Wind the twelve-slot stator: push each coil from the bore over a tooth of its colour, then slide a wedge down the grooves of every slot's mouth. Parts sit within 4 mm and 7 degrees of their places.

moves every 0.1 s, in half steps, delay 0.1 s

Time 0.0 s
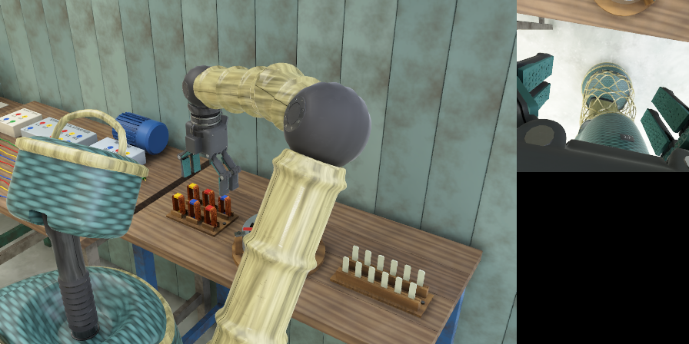C530 R471663533500600500573500432112e521579427

hold
B500500504
B500500515
B500500529
R497500502 B500500542
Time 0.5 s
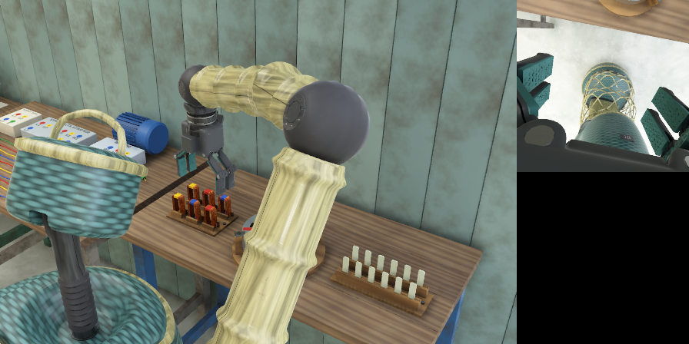C530 R467663534500600500575500434112e521579429

B500500554
R496500501 B500500562
B500500568
B500500571
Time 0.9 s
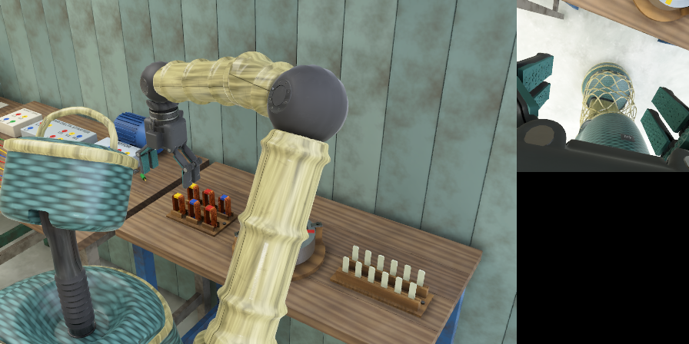C530 R444663541500600500585500448112e516579445

B500500571
B500500567
B500500561
B500500552
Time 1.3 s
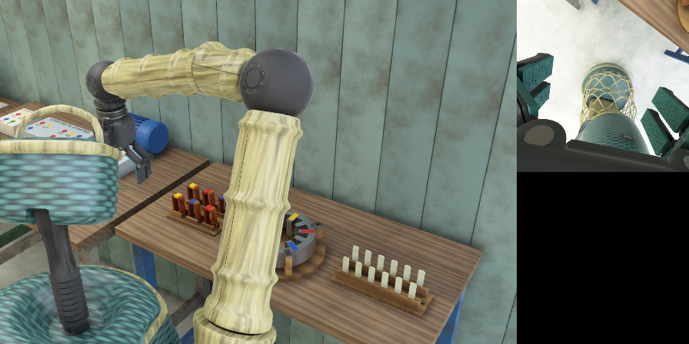C530 R416663542500600500594500467112e505578464

B500500540
R503500500 B500500526
B500500512
R504500499
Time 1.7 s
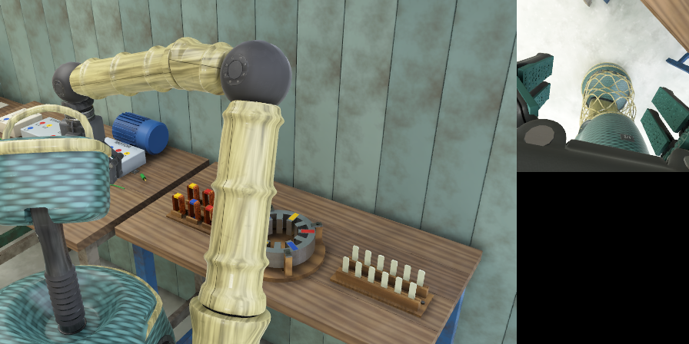C530 R401663541500600500597500477112e497578475

hold
hold
hold
R507504510500492500460
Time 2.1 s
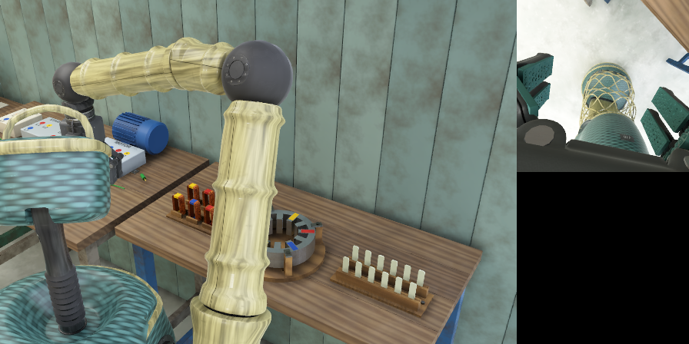C530 R402663541500600500597500477112e498578474

R521510522500482500460
R540518543500474500460
R555524559500468500460e548538544
R563530570500466500500e556546551
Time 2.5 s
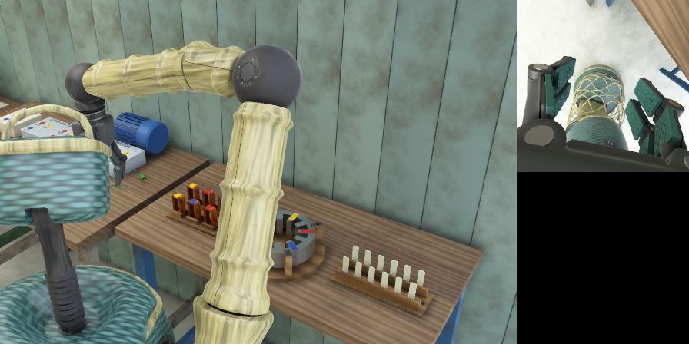C530 R408666548500600500600500493065e502582478

R567534575500468500500e553548548
R569536575500468500500e549548546
R568536574500466500500e548548541
R567538572502466499500e546550541
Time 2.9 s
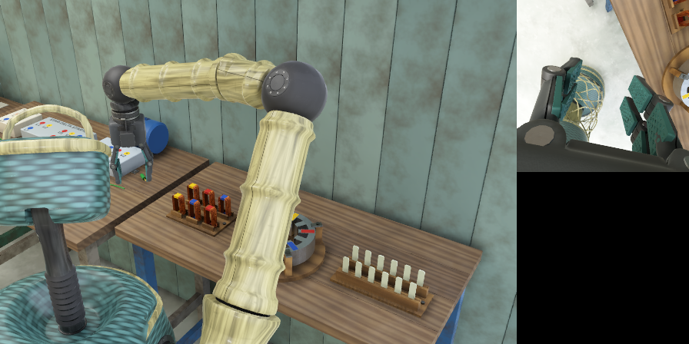C530 R425674566499600499598501522061e517595492

R568540574502466499500e542552539
R567542575502468499500e538552537
R565544573502468499500e536554535
R564546572503466500500e534554535
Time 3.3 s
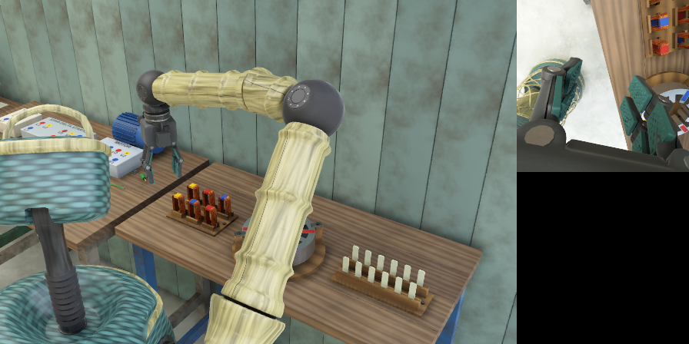C530 R439683580500600500590500543061e524604498

R563548570501466502500e531554532
R563554567500468500500e527556532
R559558565502468499500e524558532
R553564560502466499500e521556532
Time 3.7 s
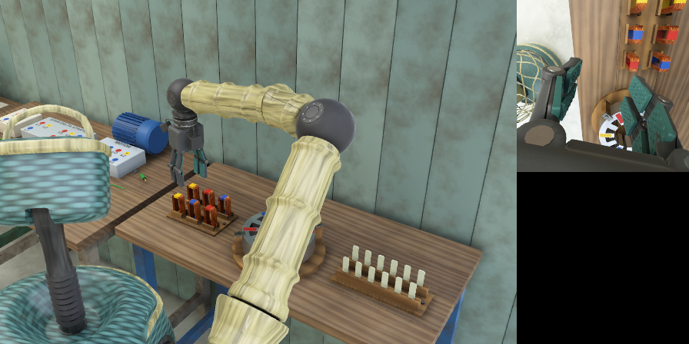C530 R453694596499600499576501565061e531617506

R546566551502468499500e518552527
R532562536502472499500e514546522
R518554521502478499500
R508536511
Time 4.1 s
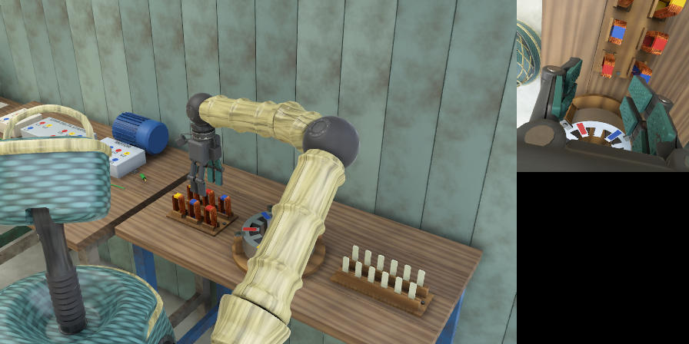C530 R463709606500600499559501581061e535629512

R501522504501498502500
R497510500
hold
R500498500
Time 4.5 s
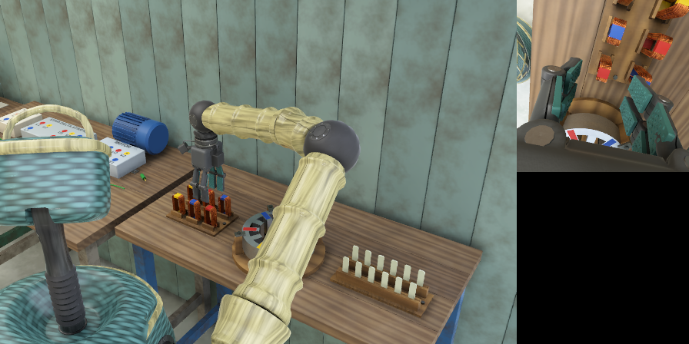C530 R463713607499600500557501582061e536632514

hold
R500500500
hold
R497500500
hold
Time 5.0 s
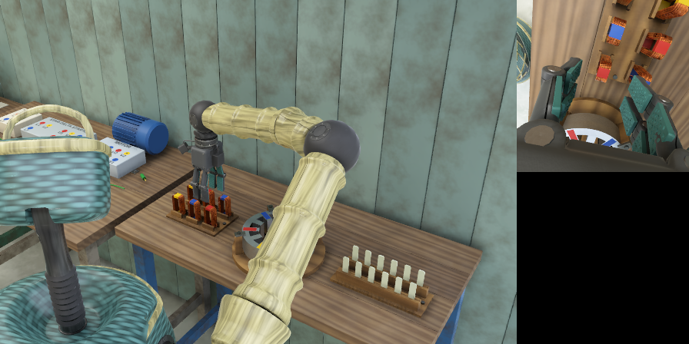C530 R463713607499600500557501582061e536632514

hold
hold
R500508500500500500470
R498520501
R498536501
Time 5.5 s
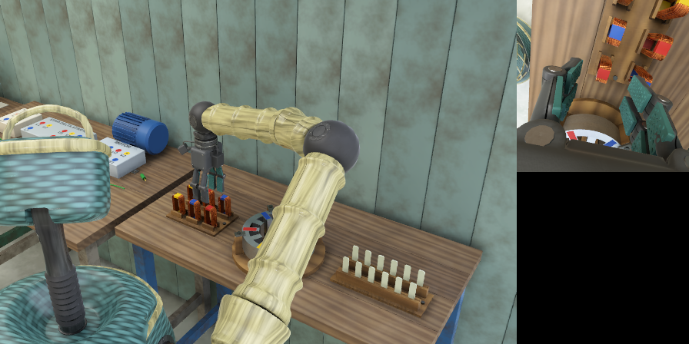C530 R463714607499600500557501582053e535632514

R498546501e503522510
R500544500e503522510
R499536498e502516509
R497522500e501508504
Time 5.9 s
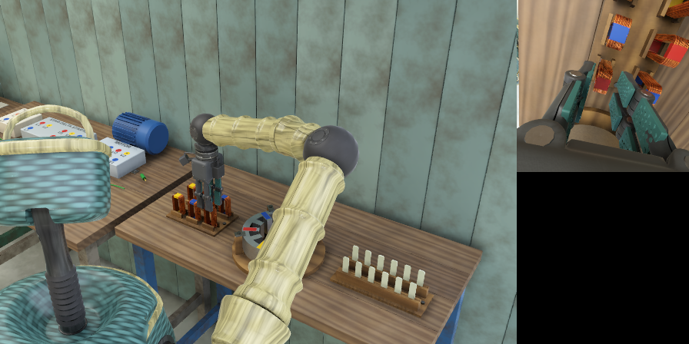C530 R463724607499600500557501582031e536636516

R499512498e500504503
R500506500e501504502
R500502500e501504502
hold
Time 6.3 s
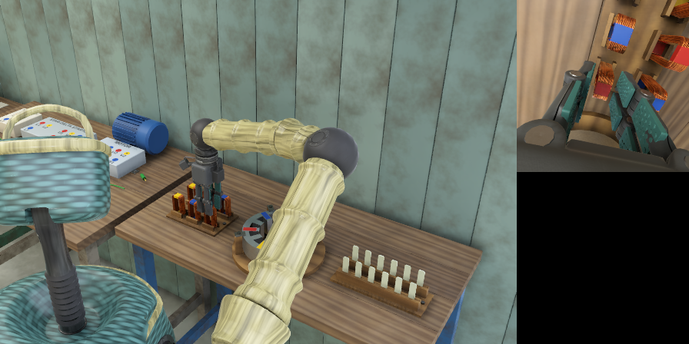C530 R463726607499600500557501582031e536638517

hold
R500500500502500499469
hold
hold
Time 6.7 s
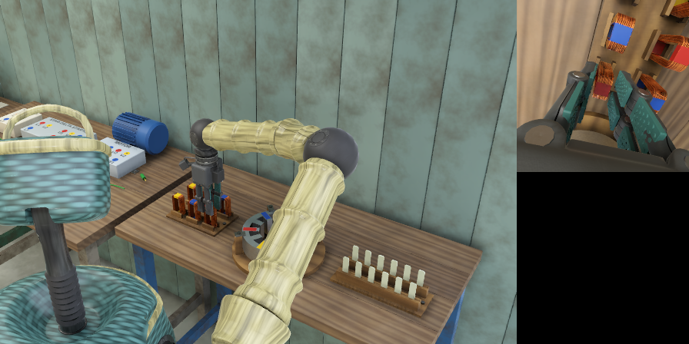C530 R463726607500600500557500582018e536638517

hold
R499492498
R499480498
R502460499500506500500
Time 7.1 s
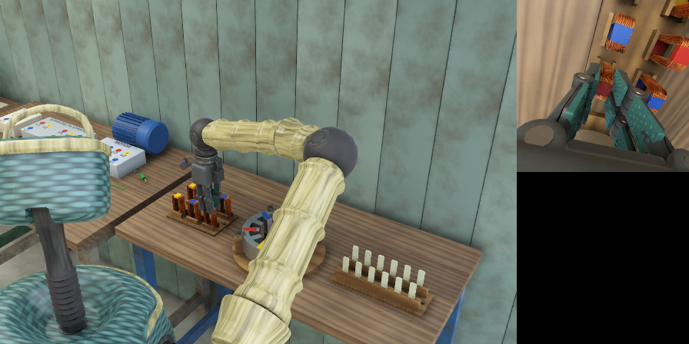C530 R463726607500600500557500582018e536637517

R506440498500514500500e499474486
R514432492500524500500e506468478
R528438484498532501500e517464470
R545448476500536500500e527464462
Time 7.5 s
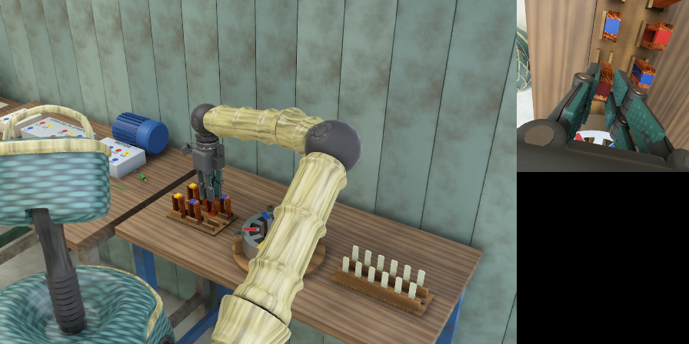C530 R465713606500600500568500573018e536632513

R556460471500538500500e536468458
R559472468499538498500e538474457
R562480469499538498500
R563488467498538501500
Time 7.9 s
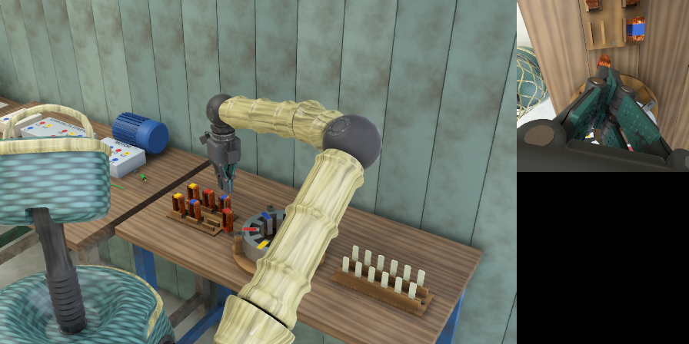C530 R479705598500600500588500547000e546623501

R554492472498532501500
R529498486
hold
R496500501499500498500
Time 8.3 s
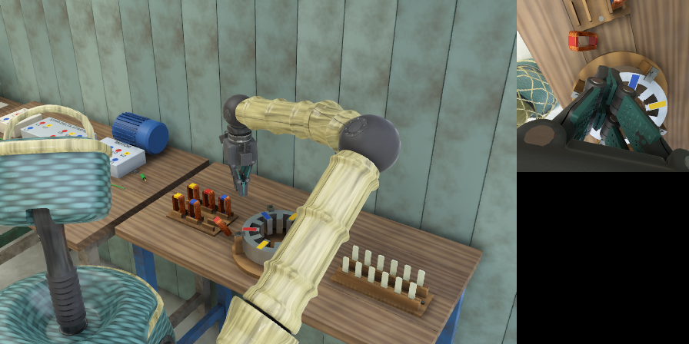C530 R487704594499600500594501534000e550621496

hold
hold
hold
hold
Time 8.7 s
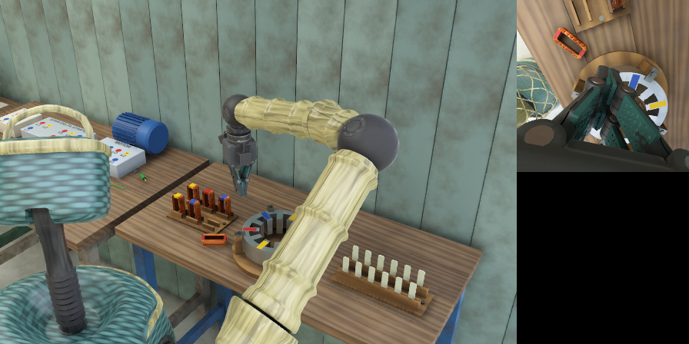C530 R486704594500600500594500534000e550621496

R499500498500500500540
R495498496500496500540
R489498496499492498540
R480502493496484498540
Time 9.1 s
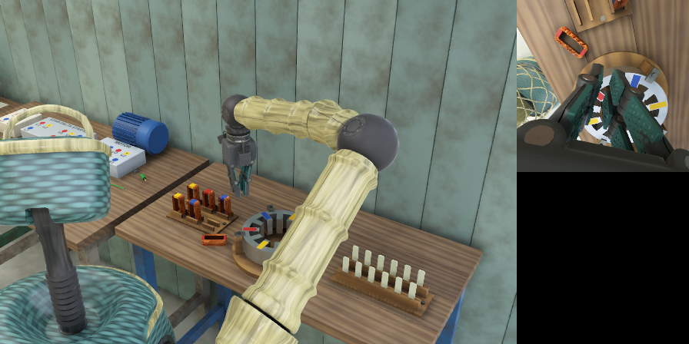C530 R486704594500600500593500536024e550621496

R473506490492476496532
R471506492488472494500
R472506493487468492500
R474506495484468489500e464510532
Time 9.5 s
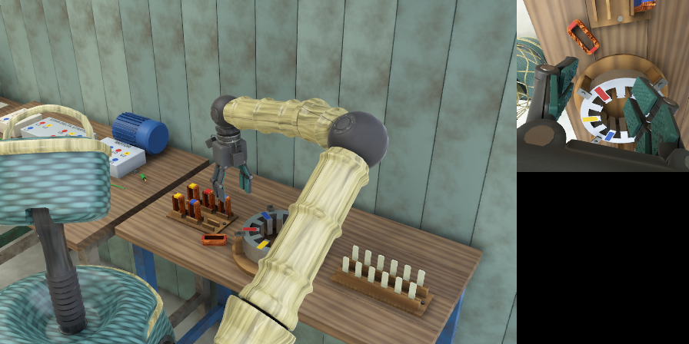C530 R480705592504600493585500553069e546621500

R475504494483470488500e458508534
R476502495484470485500e452502533
R476502495484470482500e447500532
R476504498484472482500
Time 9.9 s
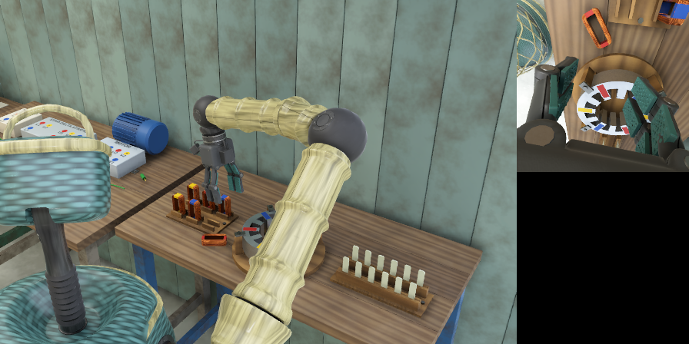C530 R475706591517597483570500571069e537622507

R477504500484474479500
R478504497486472478500
R478506497486472478500
R479508498488474477500e439504526
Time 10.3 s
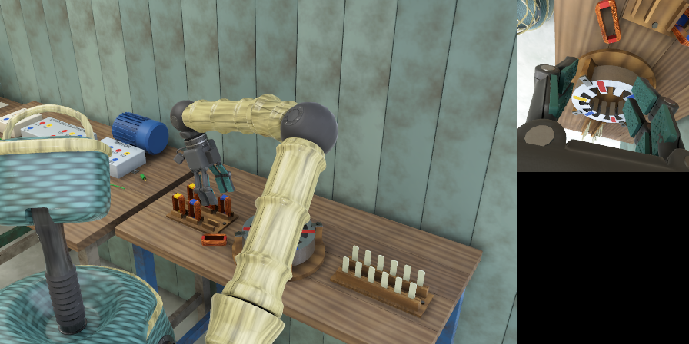C530 R469707591538590477551500586069e520622515

R479512498486474475500e435502524
R479514498488474474500e415482514
R479514498491476474500e405472507
R480516497492476473500e398470501
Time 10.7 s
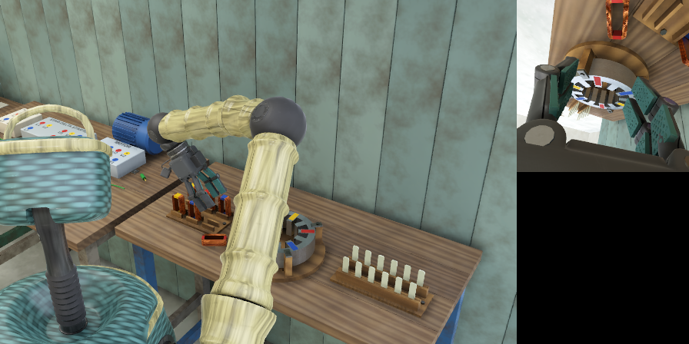C530 R466710591556580478535501593069e508621518

R484520499494476472500e404480502
R486522501494476472500
R486524498496476471500
R489528498497478472500
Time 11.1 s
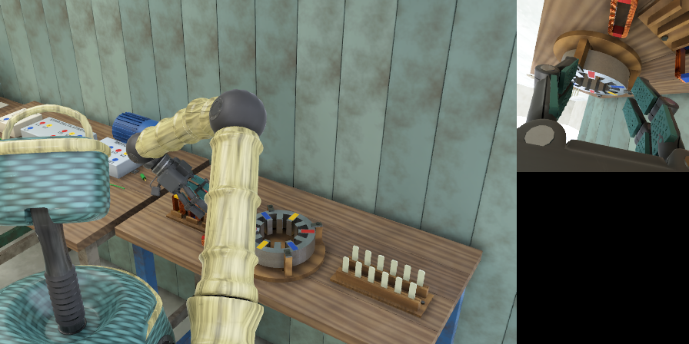C530 R462714590575565486518500598069e488617519

R489528498496480475500
R492532499498484481500
R494536499502490489500e477520512
R497530500
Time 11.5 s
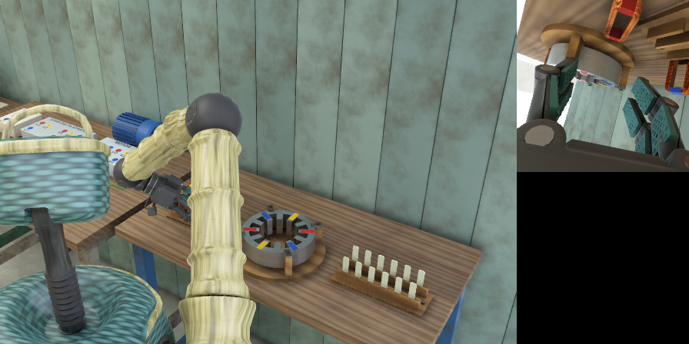C530 R460721590586551496505500600069e476619521

R500522500
R502510499500500500500
hold
hold
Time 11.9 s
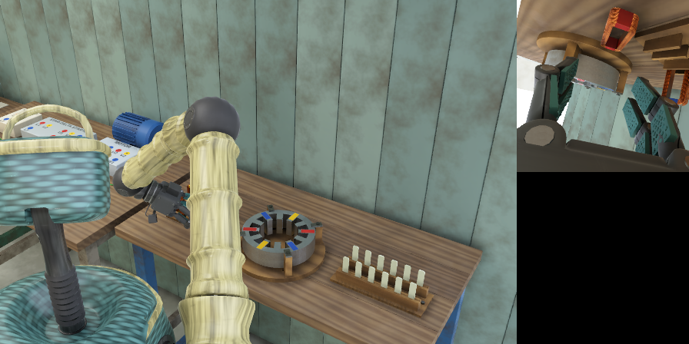C530 R460725590587550497504500600069e474622523

hold
hold
hold
R500498500
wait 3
R500500500500500500479
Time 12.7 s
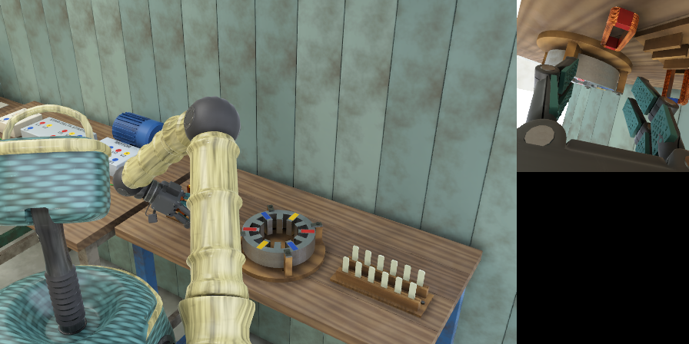C530 R460725590587550497504500600069e475622523

hold
hold
hold
hold
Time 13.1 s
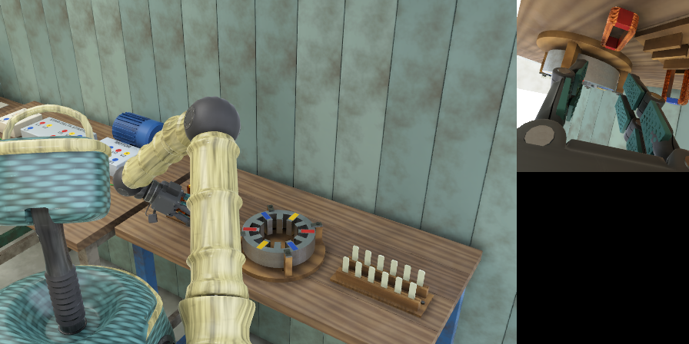C530 R460725590587550497504500600048e475622523

hold
R500506500
R496518501
R494530502
R494540502e495528516
R498540501
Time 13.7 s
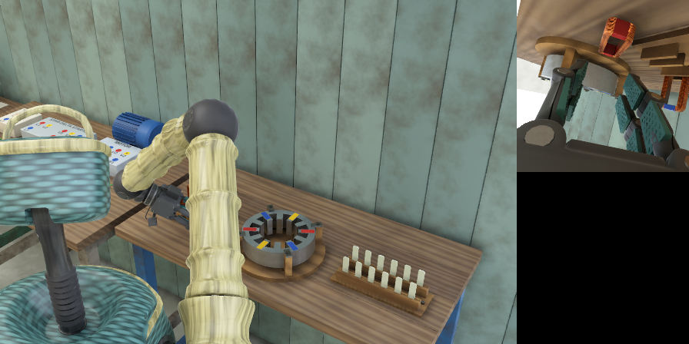C530 R459730591587550497504500600048e473626525

R500538500
R499530498
R499522498
R500516500
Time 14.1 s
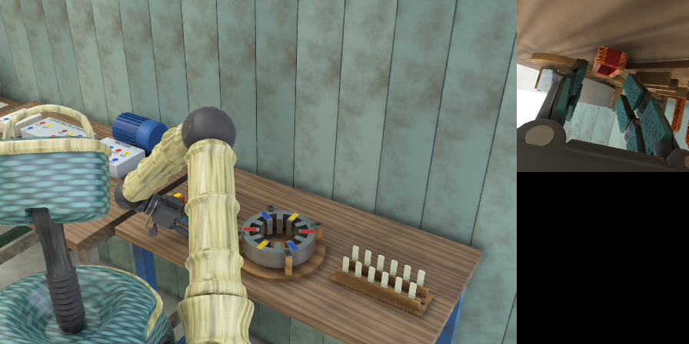C530 R459737591587550497504500600048e472630527

R500512500
R500506500
hold
hold
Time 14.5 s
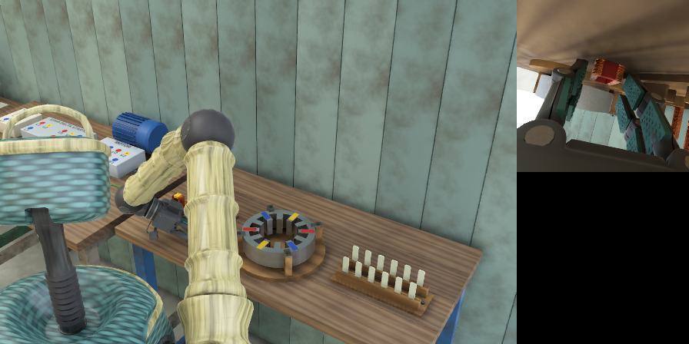C530 R459740591587550497504500600048e471631528

R500498500500500500460
R500500500500500500460
R500500500500500500460
R500500500500500500465
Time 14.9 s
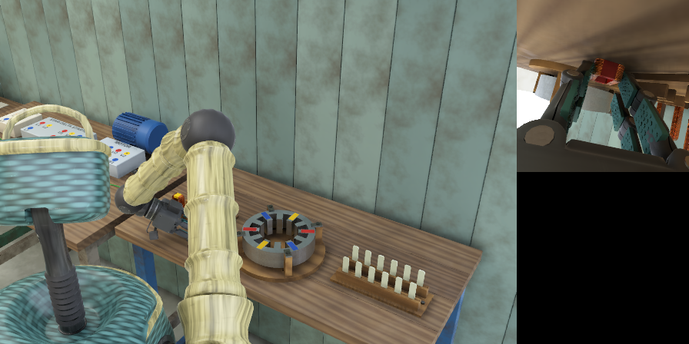C530 R459740591587550497504500600035e472631528

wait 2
R500494500
R500486500e508494497
R499478498e508488494
R502474499e507484492
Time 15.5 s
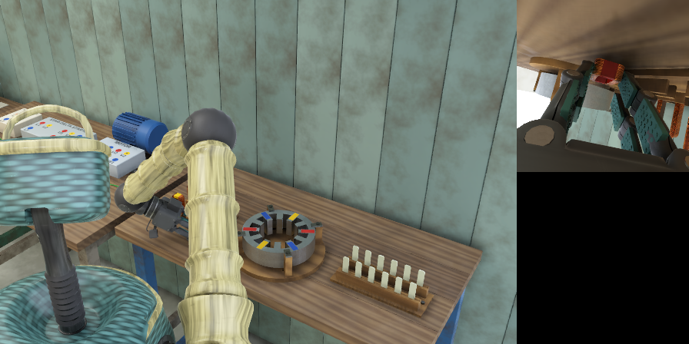C530 R459738591587550497504500600035e472631527

R500474500e504484492
R500476500e502488493
R500484500
R500492500
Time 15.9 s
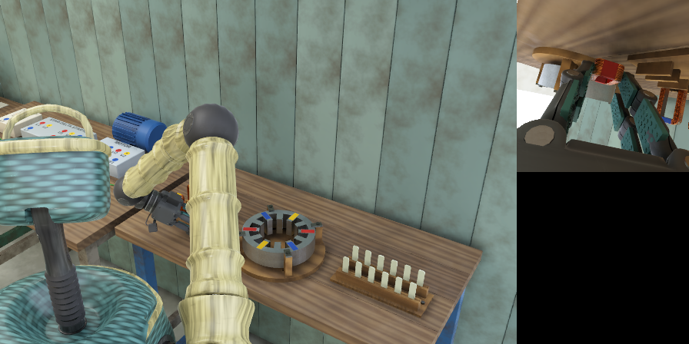C530 R459732591586550497504500600035e473627526

hold
hold
R499486498
R499470498
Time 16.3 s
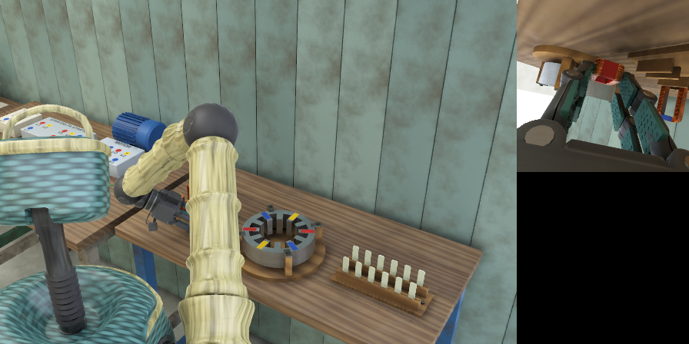C530 R459732591587550497504500600035e473627526

R499448498
R500434500e512464479
R500436500499500506500
R503452498500500513500
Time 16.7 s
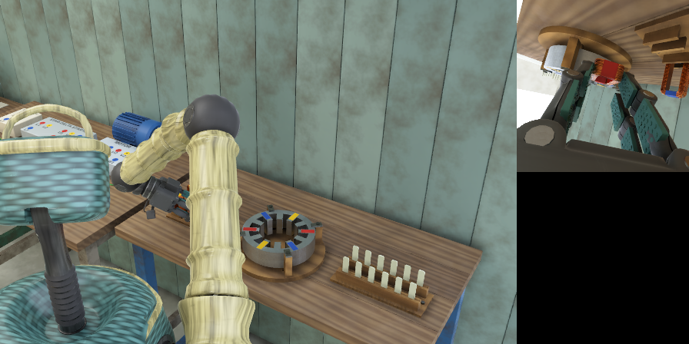C530 R459719591586552497504500600035e476619521

R504462495500502523500
R504466492501504532500
R507470490502504536500e588476477
R508476487500504537500e595484476
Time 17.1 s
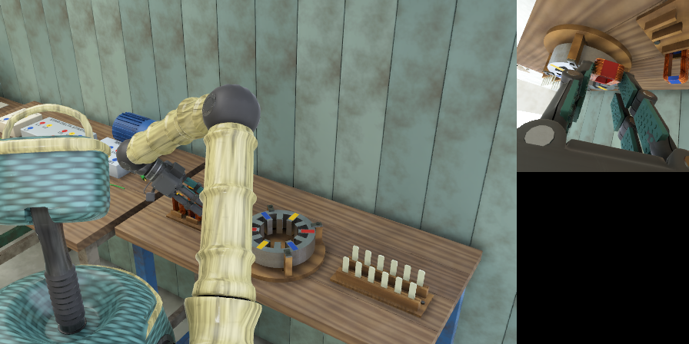C530 R460712589575566496505500600035e485613517

R509478488502504539500e595488473
R509480488503504538500e594492472
R510482487503504538500
R513484488500504537500
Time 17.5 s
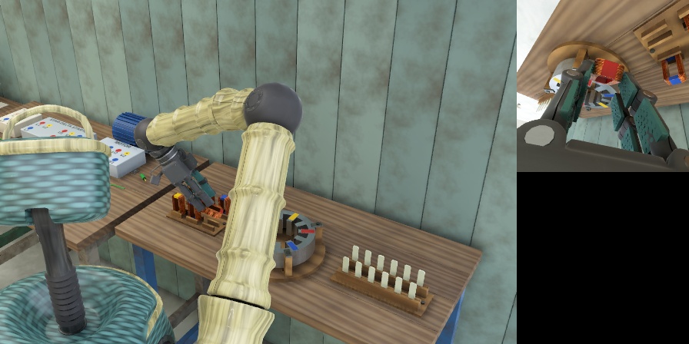C530 R462707587553585496507500600035e506610511

R514486489502504539500
R514488489503504538500
R515490486503504538500e600524470
R515492486503504538500
